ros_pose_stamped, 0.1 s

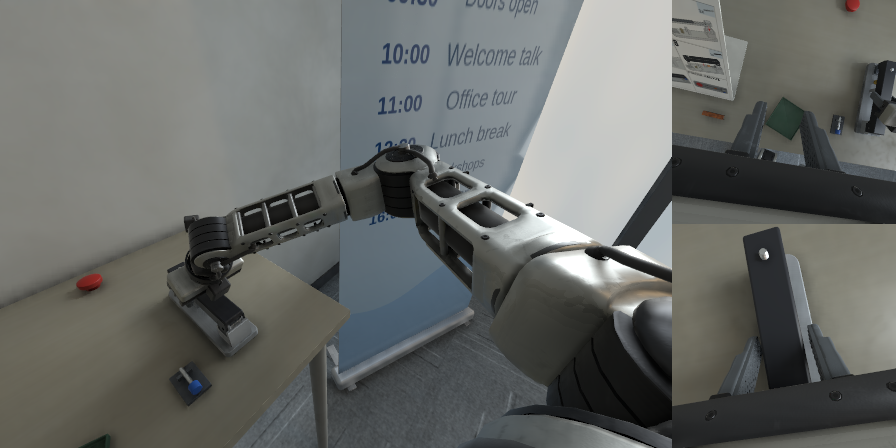R 574 -82 814, 54 13 -83, 23 -97 -1, 49. L 389 201 1095, 46 11 -88, 23 -97 0, 36. Base. Camera 110 -56 1207, 67 -53 -52, -62 -78 0
right_pose: {position: {x: 0.5738, y: -0.0822, z: 0.8143}, orientation: {x: -0.950, y: -0.110, z: -0.289, w: 0.037}}
right_gripper: {position: 0.0488}
left_pose: {position: {x: 0.3885, y: 0.2014, z: 1.0950}, orientation: {x: -0.963, y: -0.111, z: -0.244, w: 0.028}}
left_gripper: {position: 0.0362}
base: {forward: 0.0000, left: 0.0000, turn_left: 0.000}

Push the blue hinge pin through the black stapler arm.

right_pose: {position: {x: 0.5742, y: -0.0819, z: 0.8205}, orientation: {x: -0.950, y: -0.110, z: -0.289, w: 0.036}}
left_pose: {position: {x: 0.3890, y: 0.1972, z: 1.0916}, orientation: {x: -0.963, y: -0.111, z: -0.244, w: 0.028}}
base: {forward: 0.0001, left: 0.0000, turn_left: 0.000}
